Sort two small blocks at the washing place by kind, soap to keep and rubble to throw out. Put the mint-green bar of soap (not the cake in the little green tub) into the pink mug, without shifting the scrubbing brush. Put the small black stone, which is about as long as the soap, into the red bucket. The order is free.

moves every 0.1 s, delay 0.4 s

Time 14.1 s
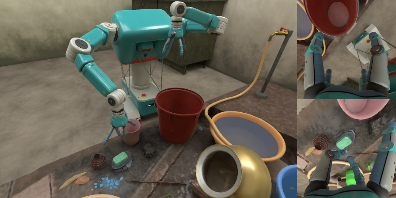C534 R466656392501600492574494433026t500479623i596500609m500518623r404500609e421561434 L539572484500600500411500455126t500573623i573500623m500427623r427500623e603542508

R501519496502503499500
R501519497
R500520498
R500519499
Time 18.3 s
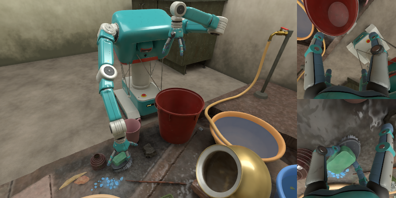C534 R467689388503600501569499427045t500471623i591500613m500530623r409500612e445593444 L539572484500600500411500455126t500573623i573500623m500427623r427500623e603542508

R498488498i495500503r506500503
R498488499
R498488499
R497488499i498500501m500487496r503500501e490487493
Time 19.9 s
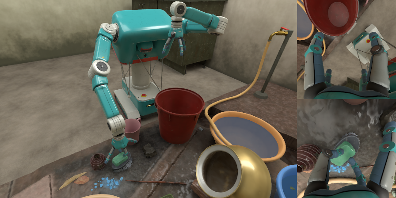C534 R466682387503600501569499427017t500484623i596500608m500515623r404500609e437586439 L539572484500600500411500455126t500573623i573500623m500427623r427500623e603542508

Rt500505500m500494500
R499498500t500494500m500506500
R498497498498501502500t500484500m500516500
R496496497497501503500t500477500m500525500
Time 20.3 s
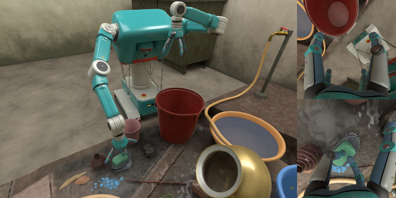C534 R466682387503600501569499427007t500490623i596500608m500510624r404500609e437586439 L539572484500600500411500455126t500573623i573500623m500427623r427500623e603542508

R495495496496501504500t500474500m500528500
R495495496496501504500t500480500m500523500
R496496497497502503500m500514499
R496496498497501503500
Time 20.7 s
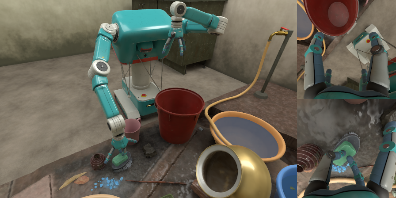C534 R466682387501600499568499427020t500482624i596500608m500515624r404500609e437585439 L539572484500600500411500455126t500573623i573500623m500427623r427500623e603542508

R497497498
hold
hold
hold
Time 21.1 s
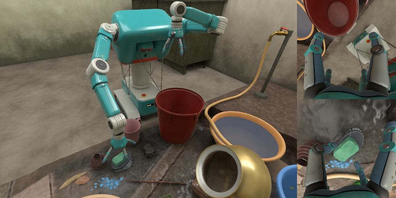C534 R463681385496600494567498426068t500459624i596500608m500540623r404500609e436583438 L539572484500600500411500455126t500573623i573500623m500427623r427500623e603542508

hold
hold
hold
R501498501
hold
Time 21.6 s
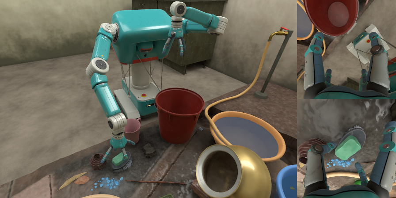C534 R463681384495600493567498426070t500458624i596500608m500542623r404500609e436582438 L539572484500600500411500455126t500573623i573500623m500427623r427500623e603542508

hold
R499504500500501500500
R499509500
R499512500
R499512500
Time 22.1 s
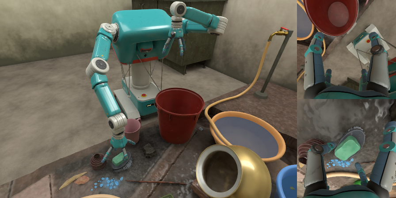C534 R463681385495600493567498426070t500458624i596500608m500542623r404500609e436582438 L539572484500600500411500455126t500573623i573500623m500427623r427500623e603542508

R500511500
R500508501
R500504501
hold
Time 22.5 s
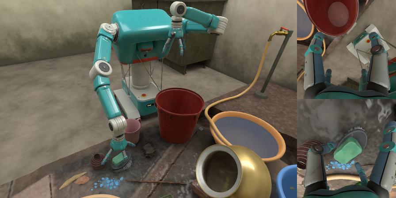C534 R463685384495600493566498425070t500458624i596500608m500542623r404500609e439587439 L539572484500600500411500455126t500573623i573500623m500427623r427500623e603542508

hold
hold
R499498500
hold
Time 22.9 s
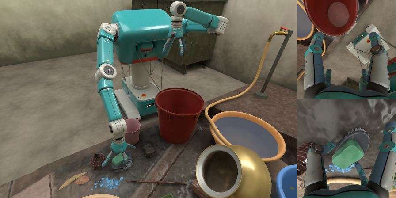C534 R463689384495600493566498425070t500458624i596500608m500542623r404500609e444592443 L539572484500600500411500455126t500573623i573500623m500427623r427500623e603542508

Rt500505499m500495500
hold
Rt500505500m500495500
Rt500505500m500495500
Rt500504500m500495500
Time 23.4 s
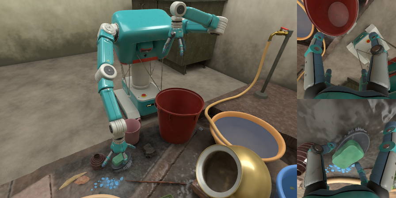C534 R463689384495600493566498425070t500459624i596500608m500542623r404500609e444592443 L539572484500600500411500455126t500573623i573500623m500427623r427500623e603542508

Rt500505500m500495500
Rt500505500m500495500
Rt500505500m500495500
Rt500505500m500501500
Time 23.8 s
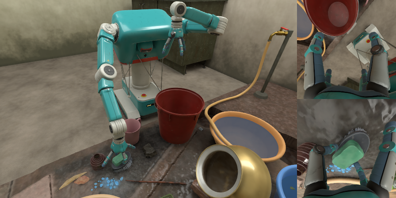C534 R463689384495600493566498425055t500466623i596500608m500535623r404500609e444592443 L539572484500600500411500455126t500573623i573500623m500427623r427500623e603542508

Rt500501500m500498500
Rt500513495i499500501m500479493r501500501
Rt500524488i497500503m500462480r504500503
Rt500532480i495500504m500455468r506500505
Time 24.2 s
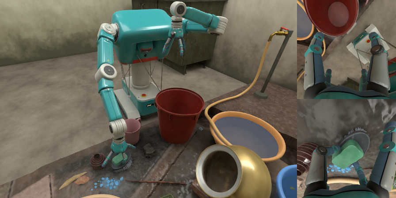C534 R463689384495600493566498425048t500471623i596500608m500533623r404500609e444592443 L539572484500600500411500455126t500573623i573500623m500427623r427500623e603542508

Ri495500504m500456470
Rt500532480i495500504m500456469r505500504
Rt500531481i495500504r505500504
Ri494500504r506500504
hold
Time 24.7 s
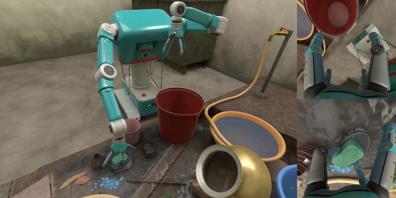C534 R463689384495600493566498425043t500473622i593500611m500529623r408500612e444592443 L539572484500600500411500455126t500573623i573500623m500427623r427500623e603542508

Ri494500504r503500502
R500496501i494500503r504500502
R500493501i494500503r504500502
R500491500500500501500i494500503
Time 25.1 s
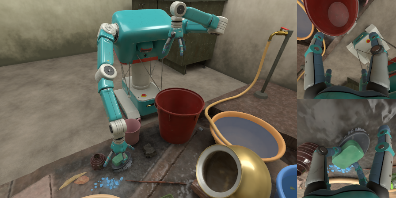C534 R463689384495600493566498425043t500473622i588500615m500530623r413500616e444592443 L539572484500600500411500455126t500573623i573500623m500427623r427500623e603542508

R500490500i496500502r504500502
R501491501i496500502r504500502
hold
hold
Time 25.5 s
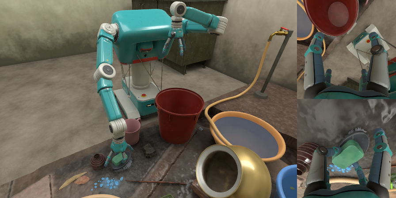C534 R463688385495600493566498425043t500473622i580500619m500530623r418500619e442591442 L539572484500600500411500455126t500573623i573500623m500427623r427500623e603542508

hold
R500489500r502500501
R500479501
R500467503e479466487
